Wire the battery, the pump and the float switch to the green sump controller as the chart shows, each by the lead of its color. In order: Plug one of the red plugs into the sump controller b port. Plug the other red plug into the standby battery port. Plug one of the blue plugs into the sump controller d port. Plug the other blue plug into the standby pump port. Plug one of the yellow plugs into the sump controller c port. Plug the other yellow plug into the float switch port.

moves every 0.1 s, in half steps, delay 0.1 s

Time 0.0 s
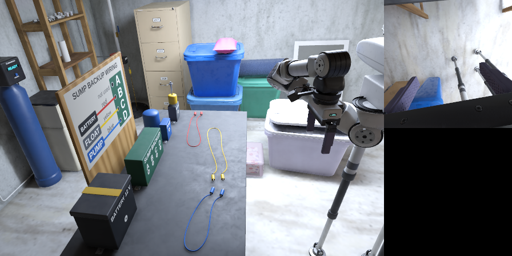C531 R584620415500600501503499600110e579599497

hold
B503498500
B511493500
B523485500
B535478500
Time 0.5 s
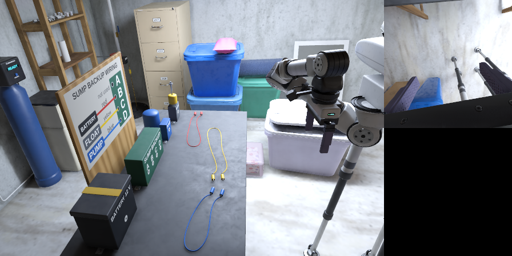C531 R582620416500600501503499600110e578599498

B545472500
B553468500
B557464500
B558463500
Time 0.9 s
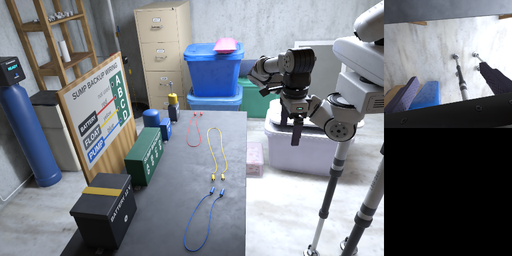C531 R564620428500600501503499600110e562599509

B556464500
B553467500
B546472500
B537477500
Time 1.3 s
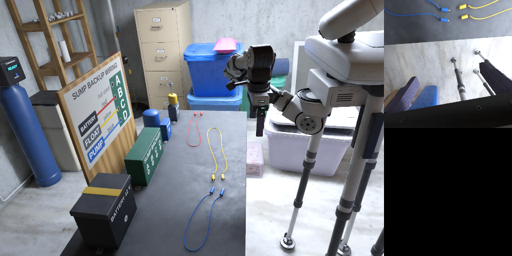C531 R542620443501600501503499600110e539599524

B526484500
B514491500
hold
hold
